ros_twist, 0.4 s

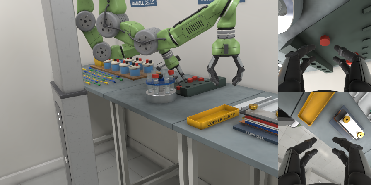R 338 -527 208, 0 0 -100, 79 -61 0, 42, tips 19 -28 146, 18 29 146, -18 29 147, -18 -29 147. L 506 61 57, 39 -16 -91, 36 93 0, 50, tips 18 33 146, 18 -33 147, -18 -33 146, -18 33 146. Base. Camera -345 -1391 508, 36 89 -29, 91 -40 -8

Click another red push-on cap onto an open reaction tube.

right_twist: {linear: {x: 0.000, y: 0.000, z: 0.000}, angular: {x: 0.00, y: 0.00, z: 0.00}}
right_gripper: {position: 0.042}
right_thumb: {thumb_x: 0.000, thumb_y: 0.000, thumb_z: 0.000}
right_index: {index_x: 0.000, index_y: 0.000, index_z: 0.000}
right_middle: {middle_x: 0.000, middle_y: 0.000, middle_z: 0.000}
right_ring: {ring_x: 0.000, ring_y: 0.000, ring_z: 0.000}
left_twist: {linear: {x: 0.004, y: -0.001, z: -0.053}, angular: {x: 0.01, y: -0.02, z: 0.00}}
left_gripper: {position: 0.013}
left_thumb: {thumb_x: 0.000, thumb_y: -0.019, thumb_z: 0.000}
left_index: {index_x: 0.000, index_y: 0.023, index_z: -0.002}
left_middle: {middle_x: 0.000, middle_y: 0.022, middle_z: -0.002}
left_ring: {ring_x: 0.000, ring_y: -0.022, ring_z: -0.002}
cmd_vel: {linear: {x: 0.000, y: 0.000}, angular: {z: 0.000}}
